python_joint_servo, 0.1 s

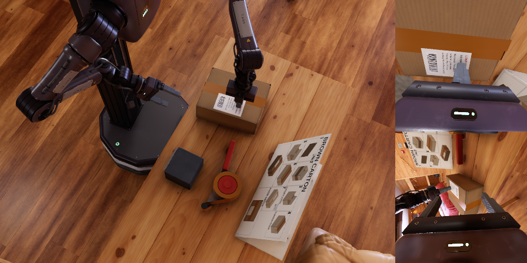R joints -47 56 -49 136 54 -9 -78, 270 -166 180, 85 18 -50, -49 -10 -87, 99. L joints 76 -2 -100 55 -70 -4 61, 514 -58 122, 1 -7 -100, 100 7 0, 0. Torso joints 844. Base. Camera 665 -877 1624, -16 39 -91, 93 38 0
right.servo_j([-0.818, 0.983, -0.860, 2.374, 0.951, -0.161, -1.357])
right.gripper.move(0.099)
left.servo_j([1.322, -0.042, -1.752, 0.962, -1.225, -0.077, 1.071])
left.gripper.move(0.000)
torso.move(0.844)
base.move(0.000, 0.000, 0.000)

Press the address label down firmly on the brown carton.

left.servo_j([1.330, -0.028, -1.742, 0.992, -1.236, -0.083, 1.085])
